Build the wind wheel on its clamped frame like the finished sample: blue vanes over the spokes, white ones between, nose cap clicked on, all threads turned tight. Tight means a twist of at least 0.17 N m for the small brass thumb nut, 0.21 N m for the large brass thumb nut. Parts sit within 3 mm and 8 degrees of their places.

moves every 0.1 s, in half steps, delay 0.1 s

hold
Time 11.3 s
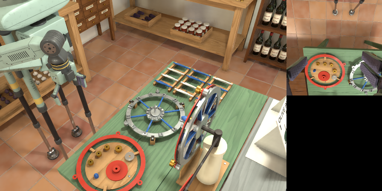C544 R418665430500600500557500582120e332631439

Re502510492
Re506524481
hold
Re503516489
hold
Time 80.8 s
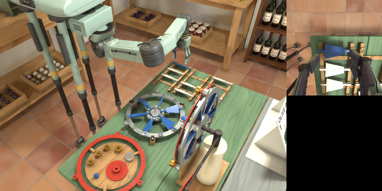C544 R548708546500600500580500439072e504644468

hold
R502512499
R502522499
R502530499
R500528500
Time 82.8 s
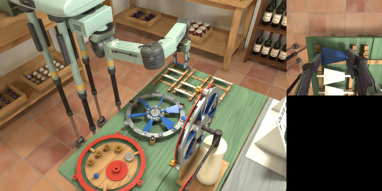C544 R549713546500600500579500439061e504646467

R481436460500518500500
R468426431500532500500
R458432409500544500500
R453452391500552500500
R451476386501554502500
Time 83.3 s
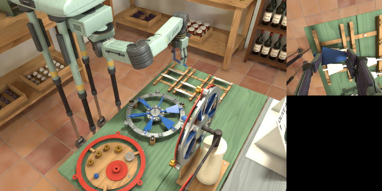C544 R542698531501600500562499421061e491639459

R448492385499554503500e386500443
R449498387499554503500
R447502383499556503500
R448502385501554502500
R447504383500556500500
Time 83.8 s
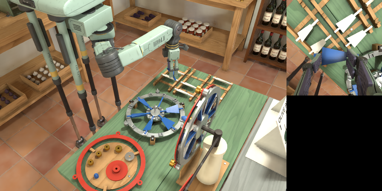C544 R527696498501600501512501401061e454638444

R449506387498554501500
R451516390498554501500
R454526397498550501500
R464534419498538501500
R476536442498526501500
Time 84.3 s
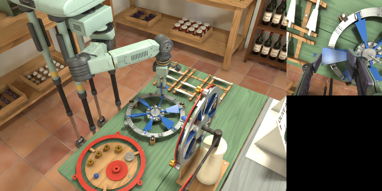C544 R515701472501600500468500405061e429641443

R488528470500514500500
R496516488
R499504498
hold
R500500500
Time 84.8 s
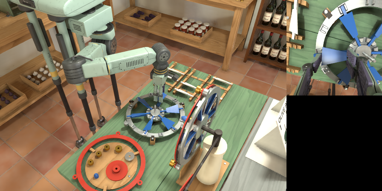C544 R513705468501600500463501407061e426643443

hold
R500502500
R498508501
R498518501
R498524501
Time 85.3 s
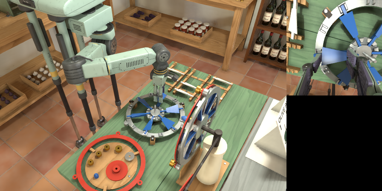C544 R513706468500600500463500407061e426643442

R501524502
R501520502
R500514500
R500508500
R500508500
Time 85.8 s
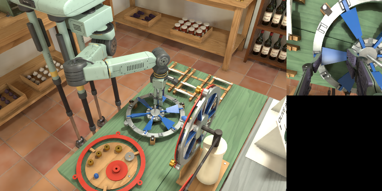C544 R513711468501600500463500407061e426645442

R500506500498500501500
R500504500498500501510
R500502500500500500508
hold
R500502500
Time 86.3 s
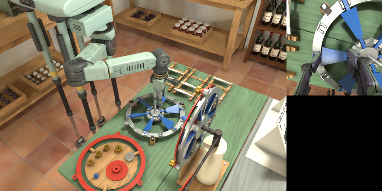C544 R513712468500600500463500407068e426645442

hold
hold
hold
R500492500
R502478499500498500500
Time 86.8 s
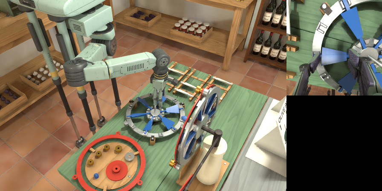C544 R513712468500600500463500407069e426645442

R512456501500494500500
R528440506500486500500
R560446511500470500500
R590462516500454500500
R612482519501442502500
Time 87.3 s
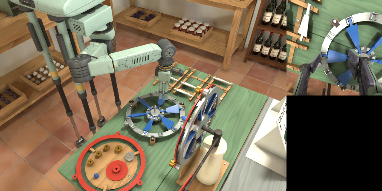C544 R524699470501600500482500402069e438641442

R622494521498436501500
R632500523499432498500
R633502524499432498500
R632502523499434498500
R629504522499434498500
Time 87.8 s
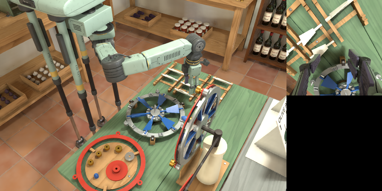C544 R553699475499600501534501406069e465644444

R627514521499434498503
R620526520499438498500
R600538517498450496500
R569540511498466496500
R539532504498480496500
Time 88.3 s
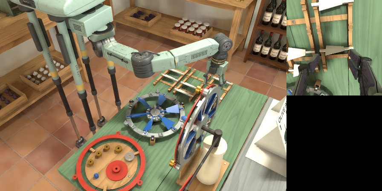C544 R584705480499600501577501437072e497651459

R516520500
hold
R499502498
hold
R499500498500500500500
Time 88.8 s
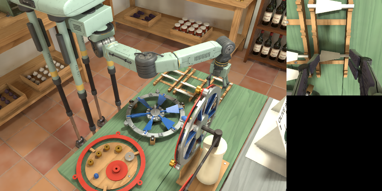C544 R586708480500600500579500439072e498653460

R500502500
R499508498
R499516498500498500500
R498520496
R498518496
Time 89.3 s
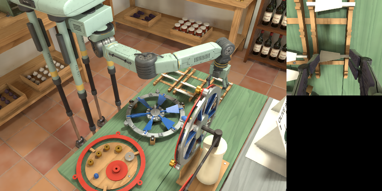C544 R585710480500600500580500440072e497654459

R497512495
R494508494
R494508494
R494508492
R494506494
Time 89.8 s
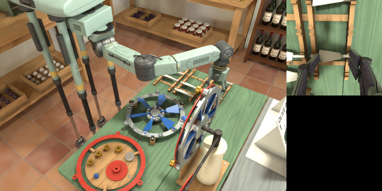C544 R584713478500600500580500440072e496655458

R494504494
R497504495
R497504495
hold
hold
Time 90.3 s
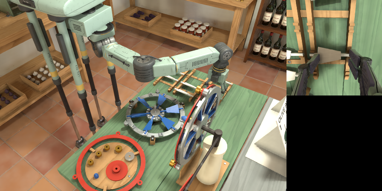C544 R583714477500600500580500440072e495656457

R501492502
R501486502
R496482505
R490482507
R487486509
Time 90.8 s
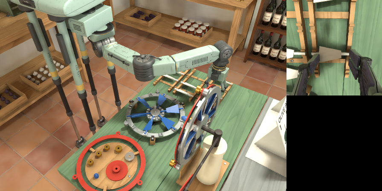C544 R583711478500600500580500440072e495654457

R489492508
hold
R498500501
hold
hold
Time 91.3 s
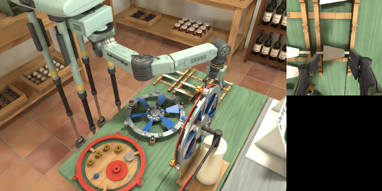C544 R581710479500600500580500440072e494653456

R500504500
R497508499500502500500
R497518499
R500524500
R500524500
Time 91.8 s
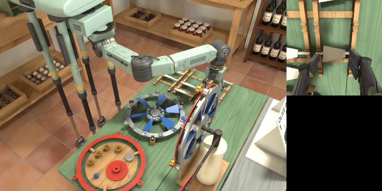C544 R581713479500600500579500439072e493655456

R500518500
R500510500
R500506500500500500482
R500504500
R500502500
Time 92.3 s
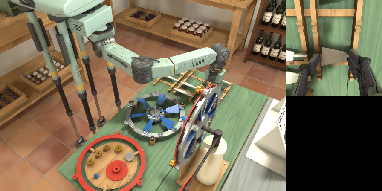C544 R581716479500600500579500439065e493656455

hold
hold
hold
R500502500500500500492
R500498500
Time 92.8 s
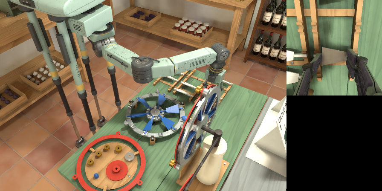C544 R581716479500600500579500439061e493656455

R500492500
R500482500
R496472497500504500500
R488454490500518500500
R476434481500538500500
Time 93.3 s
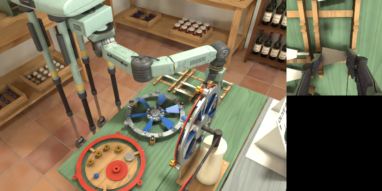C544 R580710478500600500576500436061e492653455

R459424470500564500500e458464481
R443432460501584502500
R434454453503598501500
R431476451501602502500
R430492449501604502500
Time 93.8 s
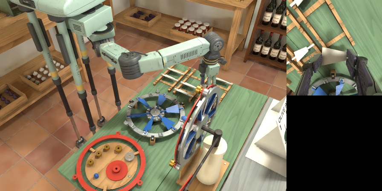C544 R566696468500600500514500401061e478644449

R431498451501604502500
R431502451500606500500
R431500451500604500500
R433500452500602500500
R433500450501604502500
